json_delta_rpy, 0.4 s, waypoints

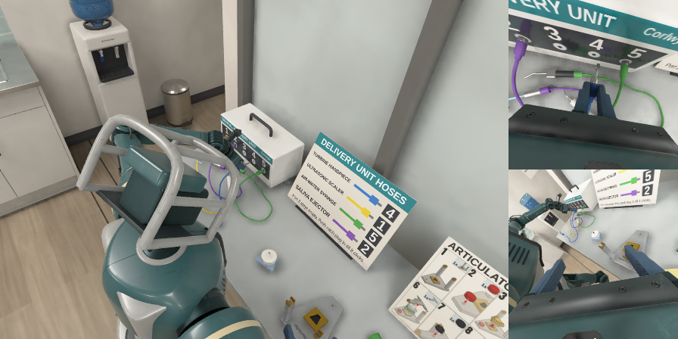R 254 -249 250, 35 85 -41, 76 -51 -41, 110. L 466 478 94, 53 6 -84, 11 -99 -1, 14. Base. Camera -26 -436 1035, 38 63 -68, 87 -50 3

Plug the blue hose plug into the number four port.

{"right": {"position": {"x": -0.1, "y": -0.2, "z": 0.0}}, "left": {"position": {"x": 1.7, "y": 6.1, "z": -11.2}, "rotation": {"roll": 0.2, "pitch": 0.2, "yaw": 0.9}, "grip": 0.00}, "base": {"forward": 0.1, "left": 0.0, "turn_left": 0.0}}
